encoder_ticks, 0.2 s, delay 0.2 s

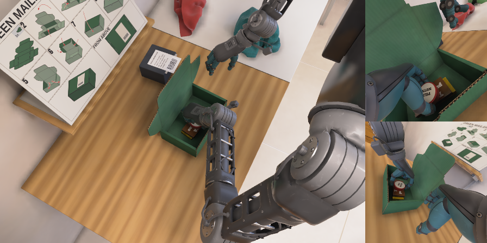R joints 73 57 -127 116 -14 -25 87, 394 -160 138, 12 9 -99, 71 69 14, 58, tips 14 11 126, 22 86 128, 5 81 127, -12 57 113. L joints 18 26 -72 95 -11 -58 70, 400 28 46, 3 -1 -100, -98 19 -3, 51, tips 15 -10 124, 24 -76 125, 7 -75 125, -10 -42 56. Torso joints 554. Base. Camera 161 483 1138, 23 -36 -91, -88 -47 -4
2874,2699,601,3367,1885,1763,3033,58,14,11,126,22,86,128,5,81,127,-12,57,113,2257,2348,1228,3134,1925,1384,2841,51,15,-10,124,24,-76,125,7,-75,125,-10,-42,56,554,0,0,2048

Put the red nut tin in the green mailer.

2875,2699,601,3367,1886,1762,3033,96,15,-12,123,24,105,124,7,106,125,-10,40,67,2257,2348,1228,3134,1925,1384,2841,36,15,-23,123,23,-71,125,6,-70,124,-10,-41,56,554,0,0,2048
